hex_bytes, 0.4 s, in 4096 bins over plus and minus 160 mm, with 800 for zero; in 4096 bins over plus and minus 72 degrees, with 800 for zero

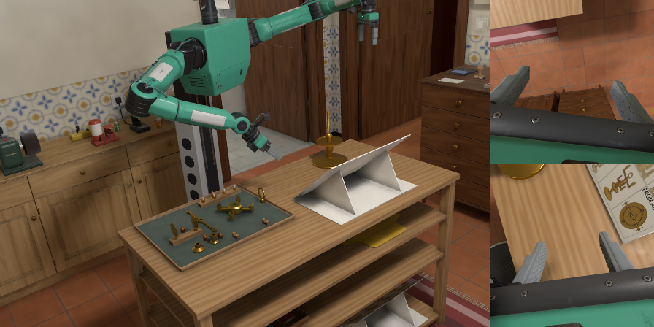R 38 740 1769, 59 78 24, 38 0 -93, 70. L 521 418 2248, 0 100 0, -28 -1 96, 110. Base. Camera 902, -4 40 92, 99 10 0

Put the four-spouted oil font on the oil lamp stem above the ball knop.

3B89E45A986784F7875B18037FD7FF800800800000800800800
